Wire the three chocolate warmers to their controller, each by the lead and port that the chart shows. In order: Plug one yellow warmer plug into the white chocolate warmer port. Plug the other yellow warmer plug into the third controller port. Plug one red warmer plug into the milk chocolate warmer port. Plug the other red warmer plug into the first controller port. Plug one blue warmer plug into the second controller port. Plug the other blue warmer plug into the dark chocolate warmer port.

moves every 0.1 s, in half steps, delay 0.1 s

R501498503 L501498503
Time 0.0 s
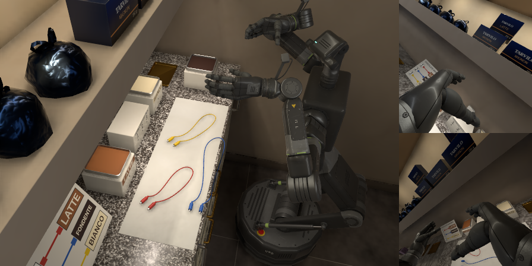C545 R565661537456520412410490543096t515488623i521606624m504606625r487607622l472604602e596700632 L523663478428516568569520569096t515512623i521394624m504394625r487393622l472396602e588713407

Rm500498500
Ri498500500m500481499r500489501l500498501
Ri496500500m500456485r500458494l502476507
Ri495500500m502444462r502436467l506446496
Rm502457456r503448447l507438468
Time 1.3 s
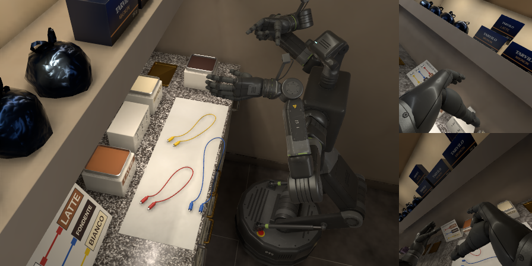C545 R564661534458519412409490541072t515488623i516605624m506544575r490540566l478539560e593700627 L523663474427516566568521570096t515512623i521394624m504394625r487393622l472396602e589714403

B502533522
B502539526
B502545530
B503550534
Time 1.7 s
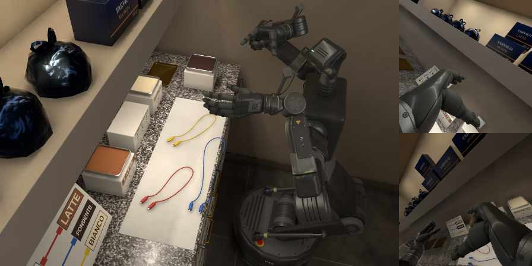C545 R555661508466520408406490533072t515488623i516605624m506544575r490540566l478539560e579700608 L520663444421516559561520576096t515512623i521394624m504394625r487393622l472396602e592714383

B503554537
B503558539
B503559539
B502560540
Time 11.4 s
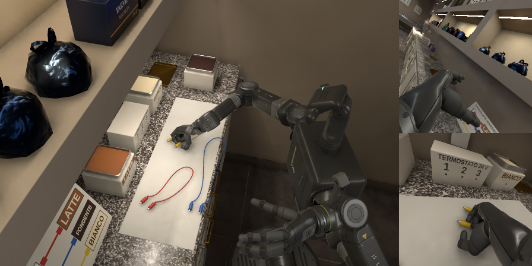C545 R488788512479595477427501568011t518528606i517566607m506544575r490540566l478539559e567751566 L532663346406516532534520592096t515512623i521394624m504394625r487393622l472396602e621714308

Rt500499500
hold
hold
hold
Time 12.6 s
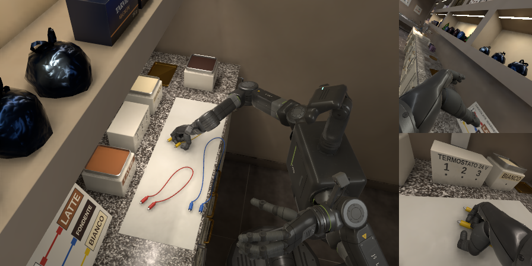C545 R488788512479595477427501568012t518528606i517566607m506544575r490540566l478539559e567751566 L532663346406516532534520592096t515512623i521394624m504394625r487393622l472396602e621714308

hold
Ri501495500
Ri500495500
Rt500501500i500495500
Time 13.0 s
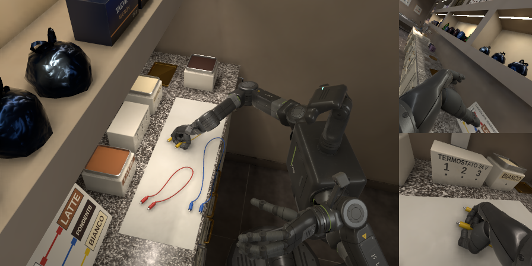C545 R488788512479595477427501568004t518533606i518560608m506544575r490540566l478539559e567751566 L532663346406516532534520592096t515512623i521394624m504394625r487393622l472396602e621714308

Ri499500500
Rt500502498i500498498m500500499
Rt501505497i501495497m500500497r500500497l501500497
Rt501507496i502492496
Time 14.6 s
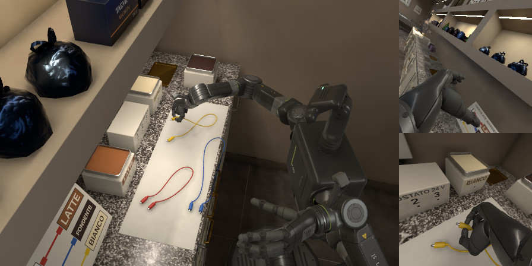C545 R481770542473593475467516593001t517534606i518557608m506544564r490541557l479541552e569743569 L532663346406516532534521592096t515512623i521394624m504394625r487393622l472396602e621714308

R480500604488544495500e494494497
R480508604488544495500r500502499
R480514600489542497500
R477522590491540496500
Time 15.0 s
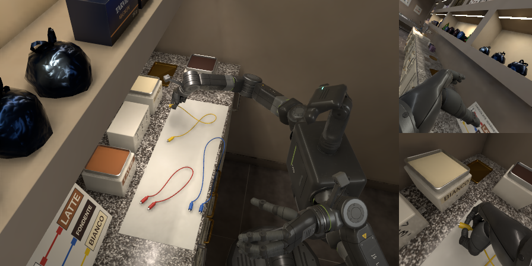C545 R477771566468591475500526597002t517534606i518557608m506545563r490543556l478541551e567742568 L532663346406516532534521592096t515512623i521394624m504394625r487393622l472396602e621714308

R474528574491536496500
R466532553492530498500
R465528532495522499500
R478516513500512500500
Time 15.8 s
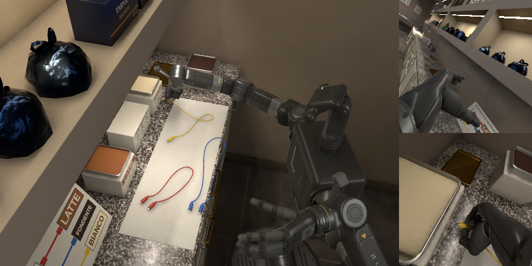C545 R469778578464591478522531592002t517534606i518557608m506545563r490543556l478541551e558743561 L532663346406516532534520592096t515512623i521394624m504394625r487393622l472396602e621714308

R498500501500502500500
R490500503499508498500
R484502505500512496500
R481500504
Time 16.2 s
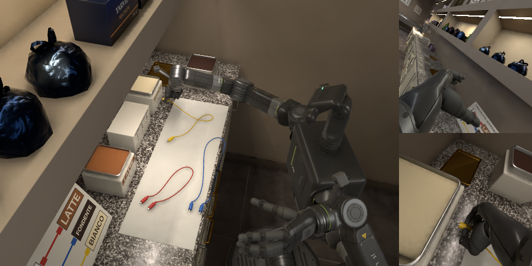C545 R468778579464591479526532591002t517534606i518557608m506545563r490543556l478541551e555742559 L532663346406516532534521592096t515512623i521394624m504394625r487393622l472396602e621714308

R483500503
R488498503
R492498502
R494498501
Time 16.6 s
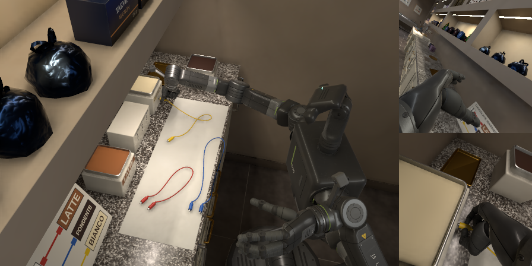C545 R465778580465591480528531591002t517534606i518557608m506545563r490543556l478541551e552741556 L532663346406516532534520592096t515512623i521394624m504394625r487393622l472396602e621714308

hold
hold
R496498500
R493498500t503511495i503488493
R490498499t503514493i503486491
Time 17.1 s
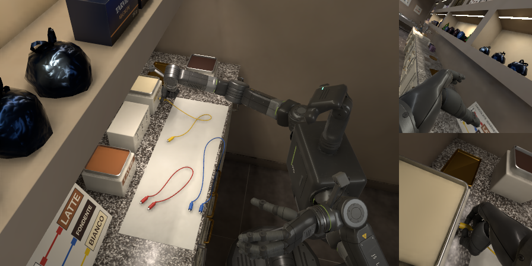C545 R465778580465591480529531591002t516534606i518557608m506545563r490543556l478541551e551741555 L532663346406516532534521592096t515512623i521394624m504394625r487393622l472396602e621714308

R487498498t503515493i503485491
R484498500
R481500500
R480500498
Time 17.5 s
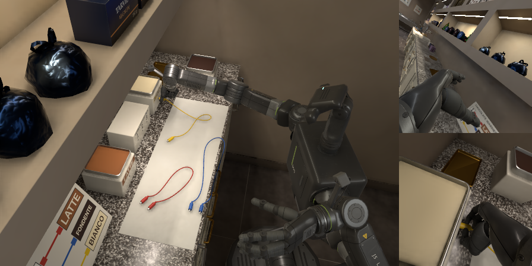C545 R464778580465592480529531591001t515535606i519557608m506545563r490543556l478541551e550740553 L533663346406516532534521592096t515512623i521394624m504394625r487393622l472396602e621714308

R480500498
Rt507514493l500501500
hold
Rt506514492
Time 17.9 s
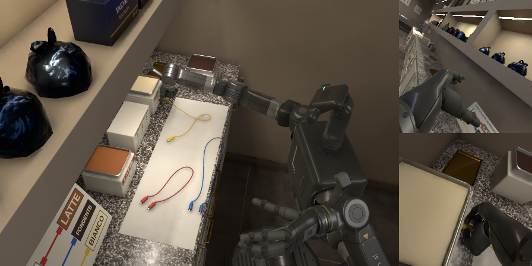C545 R463778580465592480529531591001t513535605i519557608m506545563r490543556l478542551e549740552 L533663346406515532534521592096t515512623i521394624m504394625r487393622l472396602e621713308

R485500497
hold
hold
R485498495499508498500
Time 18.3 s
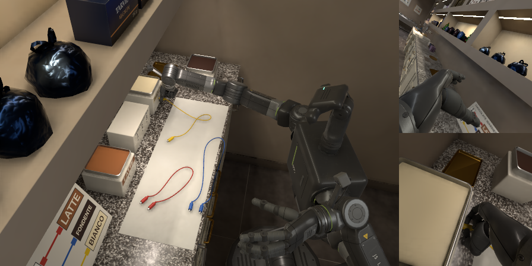C545 R463778580465592480529531591000t513536605i519557608m506545563r490543556l478542551e548740552 L533663346406515532534520592096t515512623i521394624m504394625r487393622l472396602e621713308

R484498493498512497500
R485496495500502500500
R486498499500488504500
R491500501501480506500
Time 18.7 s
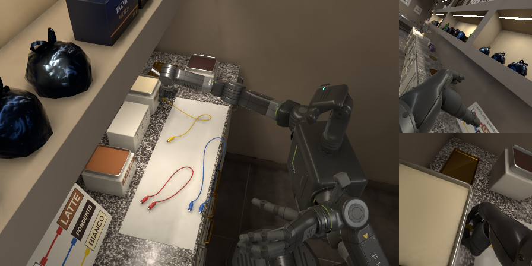C545 R462778580465592481531531590000t513536605i519557608m506545563r490543556l478542551e547739551 L532663346406516532534520592096t515512623i521394624m504394625r487393622l472396602e621713308

R493500500501482506500
R492500498499494503500
R491502496499506498500
R491500496498508497500
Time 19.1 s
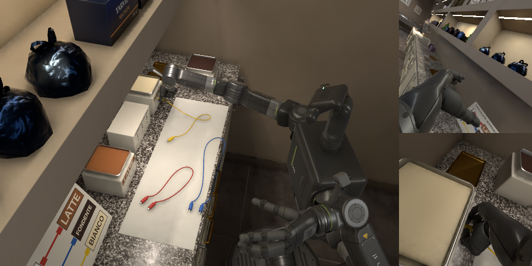C545 R462778580464591479526531591001t514535605i519557608m506545563r490543556l478542551e549740553 L533663346406516532534521592096t515512623i521394624m504394625r487393622l472396602e621714308

R491498496
hold
hold
hold
hold
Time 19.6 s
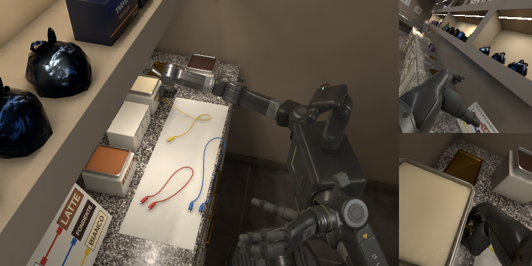C545 R462778580465591480529531590001t514535605i519557608m506545563r490543556l478542551e548739552 L532663346406516532534521592096t515512623i521394624m504394625r487393622l472396602e621714308

R495498499
R499498498
R501498497
R503498498
hold
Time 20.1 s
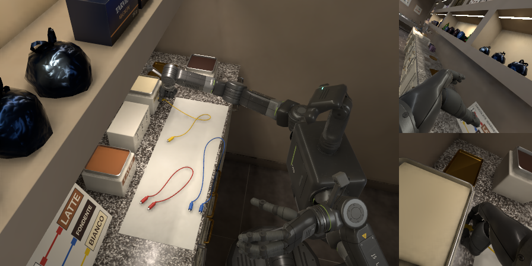C545 R462778580465591480529531591001t515535605i519557608m506545563r490543556l478542551e549740553 L532663346406516532534521592096t515512623i521394624m504394625r487393622l472396602e621714308

hold
hold
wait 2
R502498496t502514492
hold
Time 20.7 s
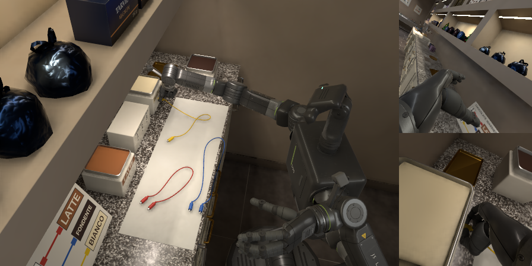C545 R462778580465591479529532590001t516535605i519557608m506545563r490543556l478542551e549740553 L532663346406516532534520592096t515512623i521394624m504394625r487393622l472396602e621714308

hold
R503498498
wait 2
Rt501507497i501492496
R502498499t499500500i500499500
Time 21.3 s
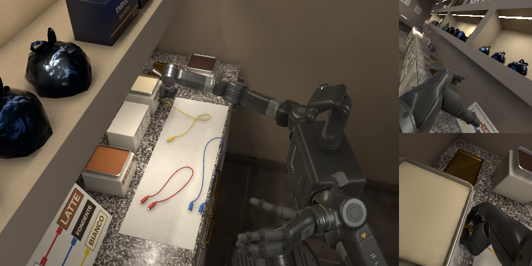C545 R462778580465591479529532590001t515535605i519557608m506545563r490543556l478542551e549740553 L532663346406516532534521592096t515512623i521394624m504394625r487393622l472396602e621714308

Rt500499500i500501500
R502496499t500498500i500501500
R510484501t500497500i500501499
R523468503t500497500i500502499e521490525
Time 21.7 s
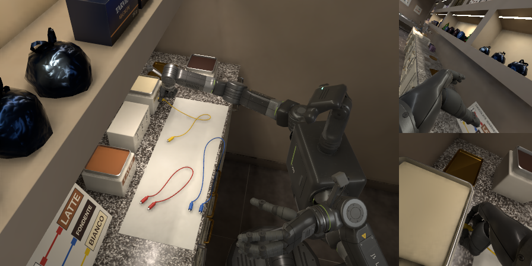C545 R463777580465591479529532590005t515532606i519560608m506545563r490543556l478542551e550740554 L532663346406516532534520592096t515512623i521394624m504394625r487393622l472396602e621714308

R546454496501498502500t501494501i499507499m500499504r500498504l501498502e542492547
R563452484503492501500t502496500m500498507l500499503
R554470454506474503500i499504500m500498508r500498507l501498505
R536490423512456505500m500500506r500500504l500499503
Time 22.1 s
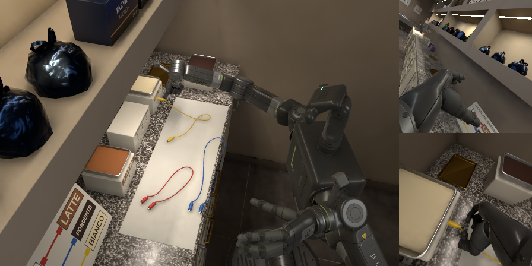C545 R473770576465591479521529593012t517528606i518566607m506543569r490541560l478541554e560740563 L532663346406516532534521592096t515512623i521394624m504394625r487393622l472396602e621714308

R520504404515444505500i499500500m500501505r500500503l501498504
R516508400516440504500r500500502
R516510400515440505500r500500502l501499503
R517510402516440507500r500500502e528502516
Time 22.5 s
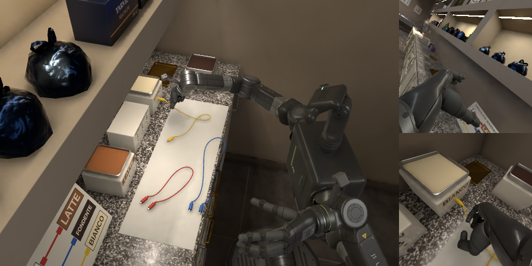C545 R477771557470593477483518597012t517528606i517566607m506544574r490541564l479539558e568743568 L532663346406516532534520592096t515512623i521394624m504394625r487393622l472396602e621714308

R517508402516440507500r500500502
R515506403516442507500
R513512404515444505500r500499501
R513518411513448506500
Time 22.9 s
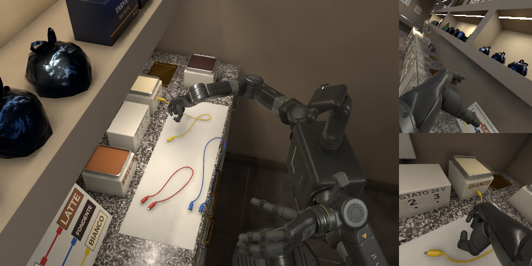C545 R481774535476594477441505581012t517528606i517566607m506544574r490541566l479538559e571744570 L532663346406516532534520592096t515512623i521394624m504394625r487393622l472396602e621714308

R513532420509456504500
R511540436508468502500
R505530462505482501500
hold
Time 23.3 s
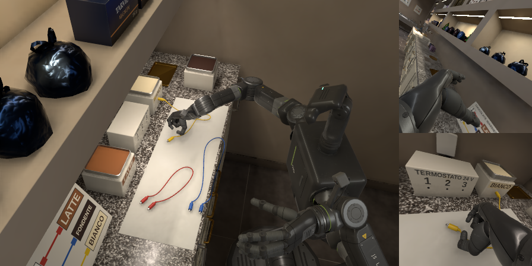C545 R483780524479595478427500568012t517528606i517566607m506544574r490540566l479538559e571747569 L532663346406516532534520592096t515512623i521394624m504394625r487393622l472396602e621714308

hold
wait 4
R498500501
hold
R498500501
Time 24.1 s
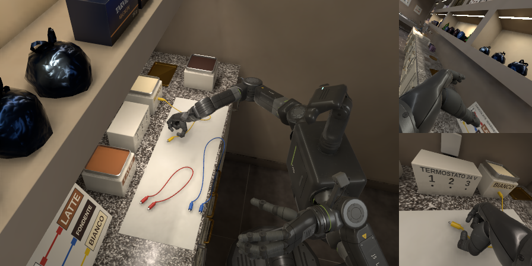C545 R483780524479595477427500568012t517528606i517566607m506544574r490540566l479538559e571747569 L532663346406516532534520592096t515512623i521394624m504394625r487393622l472396602e621714308

hold
hold
R486512492498500501500
R475522485
R475530482e479510484
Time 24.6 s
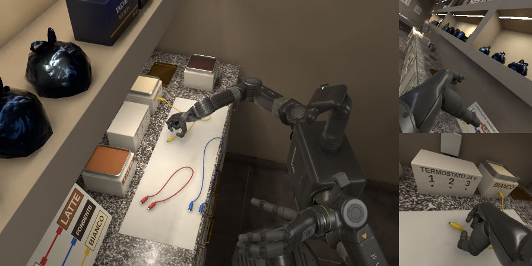C545 R481782523479595477427500568012t517528606i517566607m506544574r490540566l479538559e569749568 L532663346406516532534521592096t515512623i521394624m504394625r487393622l472396602e621714308

R483528487
R491522493
R498514497
R500506500
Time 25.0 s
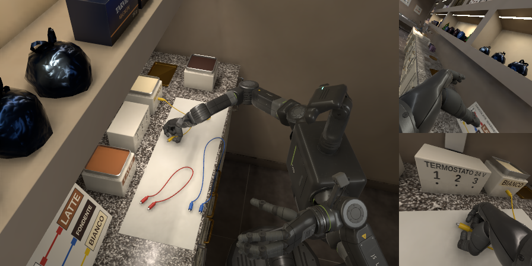C545 R478787521478595477427500568012t517528606i517566607m506544574r490540566l479538559e567750566 L532663346406516532534520592096t515512623i521394624m504394625r487393622l472396602e621714308

hold
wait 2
R500500500
R500502500
R500504500
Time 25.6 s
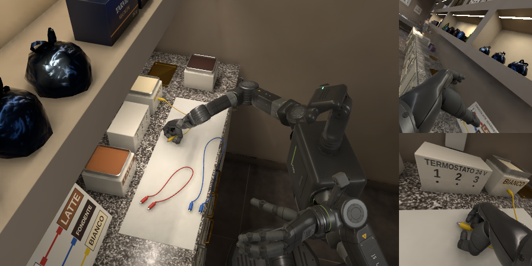C545 R478788521478595477427500568012t517528606i517566607m506544574r490540566l479538559e567750566 L532663346406516532534520592096t515512623i521394624m504394625r487393622l472396602e621714308

R500506500
R500508500t500500501
R498498501
hold
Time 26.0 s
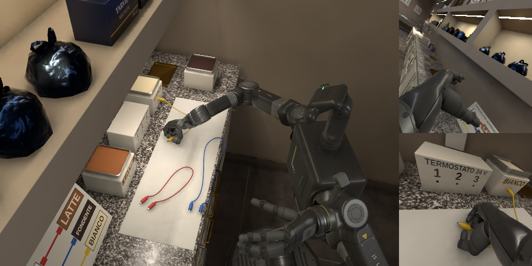C545 R478788521478595477427500568012t517528606i517566607m506544574r490540566l479538559e567750566 L532663346406516532534520592096t515512623i521394624m504394625r487393622l472396602e621714308

R498500501
hold
hold
hold
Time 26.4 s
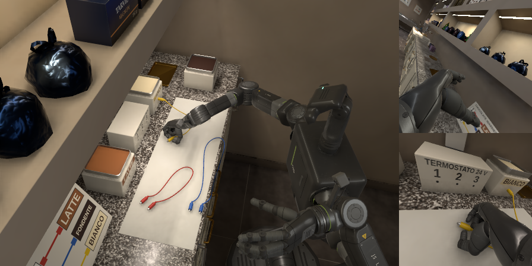C545 R478788521478595477427500568012t517528606i517566607m506544574r490540566l479538559e567750566 L532663346406516532534520592096t515512623i521394624m504394625r487393622l472396602e621714308

hold
Rt500504500i501495500
hold
Rt500504500
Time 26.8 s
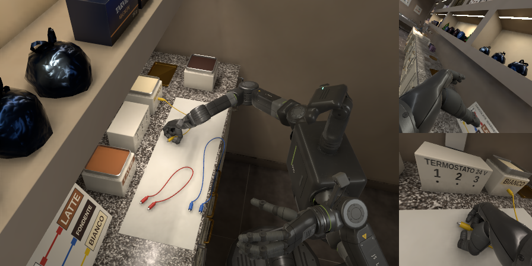C545 R478788521478595477427500568009t518529606i518564608m506544574r490540566l479538559e567750566 L532663346406516532534520592096t515512623i521394624m504394625r487393622l472396602e621714308

Ri500495500
Rt500502500
Ri500495500
Rt500499500i500499500
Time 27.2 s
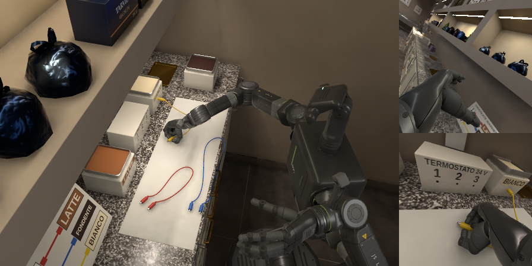C545 R478788521478595477427500568004t518533606i518559608m506544574r490540566l479538559e567750566 L532663346406516532534520592096t515512623i521394624m504394625r487393622l472396602e621714308

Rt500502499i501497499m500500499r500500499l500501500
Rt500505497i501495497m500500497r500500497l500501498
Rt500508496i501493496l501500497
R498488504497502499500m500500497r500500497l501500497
